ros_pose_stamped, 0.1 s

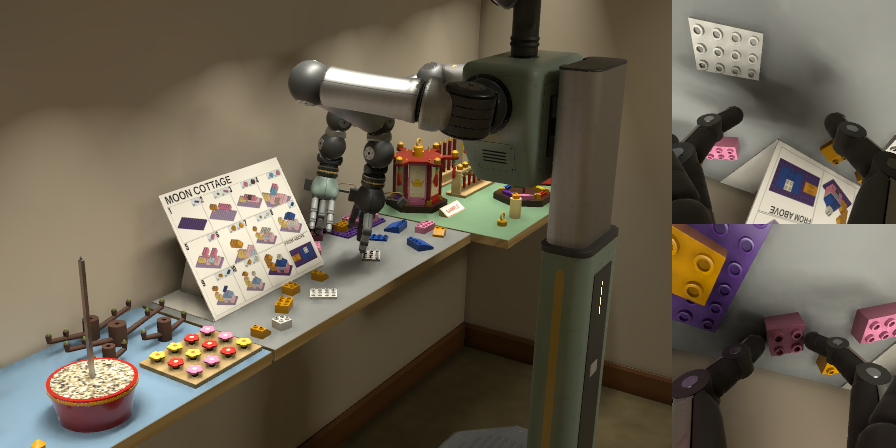R 621 20 810, 1 28 -96, -61 76 21, 33, tips 0 -26 145, 23 103 129, 0 25 147, -23 102 129. L 410 120 847, 13 11 -99, -62 78 0, 69, tips 0 44 145, 23 -102 129, 0 -42 147, -23 -96 135. Base. Camera -749 1889 1603, 54 -78 -32, -82 -57 0
right_pose: {position: {x: 0.6209, y: 0.0198, z: 0.8098}, orientation: {x: -0.321, y: 0.937, z: 0.132, w: 0.050}}
right_gripper: {position: 0.0326}
right_thumb: {thumb_x: 0.0000, thumb_y: -0.0255, thumb_z: 0.1446}
right_index: {index_x: 0.0230, index_y: 0.1027, index_z: 0.1289}
right_middle: {middle_x: 0.0000, middle_y: 0.0247, middle_z: 0.1466}
right_ring: {ring_x: -0.0230, ring_y: 0.1024, ring_z: 0.1294}
left_pose: {position: {x: 0.4095, y: 0.1200, z: 0.8470}, orientation: {x: -0.328, y: 0.941, z: 0.029, w: 0.081}}
left_gripper: {position: 0.0687}
left_thumb: {thumb_x: 0.0000, thumb_y: 0.0441, thumb_z: 0.1446}
left_index: {index_x: 0.0230, index_y: -0.1025, index_z: 0.1291}
left_middle: {middle_x: 0.0000, middle_y: -0.0423, middle_z: 0.1466}
left_ring: {ring_x: -0.0230, ring_y: -0.0964, ring_z: 0.1345}
base: {forward: 0.0000, left: 0.0000, turn_left: 0.000}

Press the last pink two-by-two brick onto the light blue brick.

right_pose: {position: {x: 0.6209, y: 0.0195, z: 0.8101}, orientation: {x: -0.320, y: 0.937, z: 0.132, w: 0.050}}
right_gripper: {position: 0.0291}
right_thumb: {thumb_x: 0.0000, thumb_y: -0.0230, thumb_z: 0.1446}
right_index: {index_x: 0.0230, index_y: 0.1022, index_z: 0.1292}
right_middle: {middle_x: 0.0000, middle_y: 0.0213, middle_z: 0.1466}
right_ring: {ring_x: -0.0230, ring_y: 0.1024, ring_z: 0.1295}
left_pose: {position: {x: 0.4095, y: 0.1199, z: 0.8470}, orientation: {x: -0.328, y: 0.941, z: 0.029, w: 0.081}}
left_gripper: {position: 0.0694}
left_thumb: {thumb_x: 0.0000, thumb_y: 0.0444, thumb_z: 0.1445}
left_index: {index_x: 0.0230, index_y: -0.1029, index_z: 0.1287}
left_middle: {middle_x: 0.0000, middle_y: -0.0427, middle_z: 0.1466}
left_ring: {ring_x: -0.0230, ring_y: -0.1011, ring_z: 0.1301}
base: {forward: -0.0002, left: -0.0001, turn_left: 0.000}
